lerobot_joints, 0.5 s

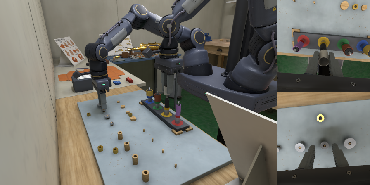R joints 1 66 20 60 -43 66 30, 618 -110 855, 0 0 -100, 0 -100 0, 38. L joints -36 34 -15 109 -14 46 34, 403 65 942, 0 0 -100, 0 -100 0, 21. Torso joints 529. Base. Camera 756 577 1174, -39 -85 -37, -90 43 -3
{"right_j1.pos": 0.8, "right_j2.pos": 66.0, "right_j3.pos": 20.4, "right_j4.pos": 60.3, "right_j5.pos": -43.0, "right_j6.pos": 65.7, "right_j7.pos": 30.4, "right_grip.pos": 34, "left_j1.pos": -36.3, "left_j2.pos": 34.2, "left_j3.pos": -14.8, "left_j4.pos": 109.2, "left_j5.pos": -14.1, "left_j6.pos": 46.4, "left_j7.pos": 34.2, "left_grip.pos": 19, "t1.pos": 528.9, "forward.pos": 0.0, "left.pos": 0.0, "turn_left.pos": 0.0}

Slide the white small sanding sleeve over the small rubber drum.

{"right_j1.pos": 1.1, "right_j2.pos": 66.9, "right_j3.pos": 20.0, "right_j4.pos": 60.4, "right_j5.pos": -43.2, "right_j6.pos": 64.7, "right_j7.pos": 30.4, "right_grip.pos": 31, "left_j1.pos": -35.7, "left_j2.pos": 35.5, "left_j3.pos": -14.9, "left_j4.pos": 109.8, "left_j5.pos": -14.3, "left_j6.pos": 44.5, "left_j7.pos": 34.1, "left_grip.pos": 16, "t1.pos": 528.8, "forward.pos": 0.1, "left.pos": -0.2, "turn_left.pos": 0.0}
